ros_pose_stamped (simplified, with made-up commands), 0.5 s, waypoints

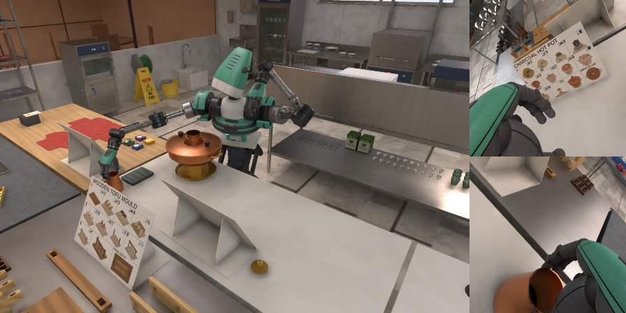R 659 -494 97, 0 0 -100, 100 -9 0, 54, tips 15 11 124, 24 80 126, 6 80 125, -10 40 62, -21 40 56. L 424 212 452, 0 -1 -100, -99 17 0, 42, tips 15 -18 124, 24 -75 125, 6 -76 126, -10 -40 66, -21 -40 59. Base. Camera 1790 575 981, -83 -28 -48, -31 95 0
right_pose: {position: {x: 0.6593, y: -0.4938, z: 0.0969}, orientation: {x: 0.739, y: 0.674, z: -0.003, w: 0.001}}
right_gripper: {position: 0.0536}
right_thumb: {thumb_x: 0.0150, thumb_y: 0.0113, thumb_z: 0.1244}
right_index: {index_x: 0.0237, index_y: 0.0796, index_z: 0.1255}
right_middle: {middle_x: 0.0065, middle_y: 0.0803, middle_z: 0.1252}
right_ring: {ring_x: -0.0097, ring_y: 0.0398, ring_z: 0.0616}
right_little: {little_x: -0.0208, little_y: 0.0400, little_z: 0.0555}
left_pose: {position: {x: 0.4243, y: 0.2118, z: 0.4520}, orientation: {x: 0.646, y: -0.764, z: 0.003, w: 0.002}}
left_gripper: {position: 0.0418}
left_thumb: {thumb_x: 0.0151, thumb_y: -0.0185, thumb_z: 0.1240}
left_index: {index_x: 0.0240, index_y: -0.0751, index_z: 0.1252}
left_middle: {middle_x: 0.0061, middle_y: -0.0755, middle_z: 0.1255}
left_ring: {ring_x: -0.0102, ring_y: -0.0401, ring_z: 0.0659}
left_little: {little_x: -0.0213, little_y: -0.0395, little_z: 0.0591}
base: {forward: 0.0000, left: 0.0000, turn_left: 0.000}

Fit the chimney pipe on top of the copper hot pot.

right_pose: {position: {x: 0.6275, y: -0.4582, z: 0.1625}, orientation: {x: 0.692, y: 0.722, z: -0.003, w: 0.001}}
right_gripper: {position: 0.0388}
right_thumb: {thumb_x: 0.0161, thumb_y: 0.0330, thumb_z: 0.1212}
right_index: {index_x: 0.0226, index_y: 0.0678, index_z: 0.1243}
right_middle: {middle_x: 0.0064, middle_y: 0.0695, middle_z: 0.1231}
right_ring: {ring_x: -0.0096, ring_y: 0.0407, ring_z: 0.0576}
right_little: {little_x: -0.0211, little_y: 0.0405, little_z: 0.0526}
left_pose: {position: {x: 0.4242, y: 0.2118, z: 0.4521}, orientation: {x: 0.646, y: -0.764, z: 0.003, w: 0.002}}
left_gripper: {position: 0.0419}
left_thumb: {thumb_x: 0.0151, thumb_y: -0.0186, thumb_z: 0.1240}
left_middle: {middle_x: 0.0061, middle_y: -0.0757, middle_z: 0.1256}
left_ring: {ring_x: -0.0103, ring_y: -0.0400, ring_z: 0.0659}
left_little: {little_x: -0.0210, little_y: -0.0396, little_z: 0.0591}
